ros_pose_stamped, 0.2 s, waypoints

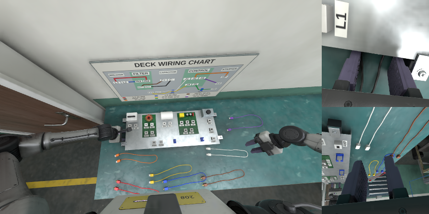R 193 -484 156, -21 45 -87, -90 -43 0, 28. L 314 250 16, 0 -21 -98, -100 -1 0, 42. Base. Head -4 69. Camera 216 -4 767, 36 -2 -93, -6 -100 0
right_pose: {position: {x: 0.1930, y: -0.4838, z: 0.1564}, orientation: {x: -0.816, y: 0.517, z: 0.218, w: 0.139}}
right_gripper: {position: 0.0284}
left_pose: {position: {x: 0.3140, y: 0.2505, z: 0.0158}, orientation: {x: 0.705, y: -0.701, z: 0.075, w: 0.075}}
left_gripper: {position: 0.0423}
base: {forward: 0.0000, left: 0.0000, turn_left: 0.000}
head: {pan: -0.063, tilt: 1.201}

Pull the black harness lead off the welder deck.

right_pose: {position: {x: 0.1928, y: -0.4832, z: 0.1562}, orientation: {x: -0.818, y: 0.515, z: 0.217, w: 0.134}}
left_pose: {position: {x: 0.3176, y: 0.2503, z: 0.0140}, orientation: {x: 0.704, y: -0.702, z: 0.079, w: 0.079}}
base: {forward: 0.0000, left: -0.0001, turn_left: 0.000}
